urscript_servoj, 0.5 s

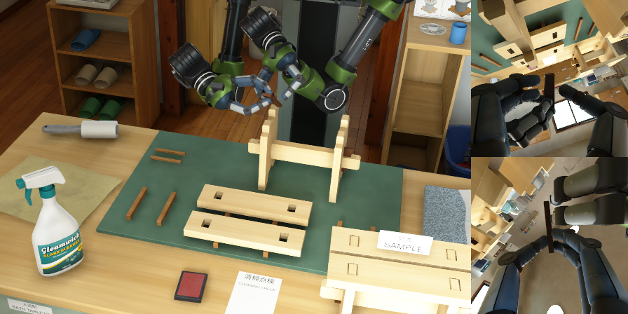R joints 7 15 121 55 -89 -93, 543 -49 281, 5 100 5, -75 1 66, 2, tips 0 -9 144, 12 10 146, -12 9 146. L joints -54 24 119 -89 -107 -98, 511 -27 256, 76 14 -64, 16 91 38, 25, tips 0 22 129, 12 -20 130, -12 -21 130. Torso joints 559. Base. Camera 1877 193 1058, -79 -19 -58, -24 97 2
servoj([0.1241, 0.2626, 2.1105, 0.9599, -1.5549, -1.6204]) # right
rq_move(252) # right
set_thumb([0.000, -0.009, 0.144]) # right
set_index([0.012, 0.010, 0.146]) # right
set_middle([-0.012, 0.009, 0.146]) # right
servoj([-0.9433, 0.4130, 2.0813, -1.5492, -1.8629, -1.7094]) # left
rq_move(204) # left
set_thumb([0.000, 0.022, 0.129]) # left
set_index([0.012, -0.020, 0.130]) # left
set_middle([-0.012, -0.021, 0.130]) # left
set_torso([0.559])
set_base([0.000, 0.000, 0.0000])

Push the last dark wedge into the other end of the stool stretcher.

servoj([0.1981, 0.3099, 2.0508, 1.0176, -1.6314, -1.8322]) # right
rq_move(255) # right
set_thumb([0.000, 0.016, 0.130]) # right
set_index([0.012, -0.009, 0.136]) # right
set_middle([-0.012, -0.014, 0.134]) # right
servoj([-0.9862, 0.4598, 2.1262, -1.6139, -1.8873, -1.8050]) # left
rq_move(205) # left
set_middle([-0.012, -0.021, 0.131]) # left
set_base([0.000, 0.000, 0.0002])
